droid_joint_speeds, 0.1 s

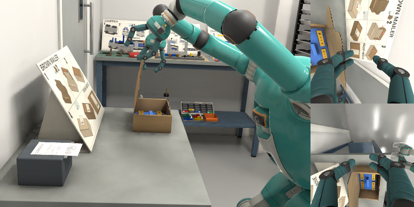R joints 126 75 -63 88 99 -107 -135, 566 -265 172, 14 -1 -99, -99 1 -14, 33, tips 0 -25 145, 12 25 146, -12 25 146. L joints 156 45 -89 82 -96 81 72, 634 -1 281, 71 -1 -71, 71 1 71, 45, tips 0 34 145, 12 -28 146, -12 -29 146. Torso joints 336. Base. Camera 621 1230 451, -5 -96 -28, -100 4 5

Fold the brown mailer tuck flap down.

[-0.01, -0.01, -0.01, -0.01, -0.01, 0.01, -0.01, 0.73, 0.000, 0.000, 0.000, 0.000, 0.000, 0.000, 0.000, 0.000, 0.000, -0.25, 0.10, 0.43, 0.39, -0.27, 0.33, 0.25, 0.58, 0.000, 0.000, 0.000, 0.000, 0.000, 0.000, 0.000, 0.000, 0.000, 0.003, 0.000, 0.000, 0.00]
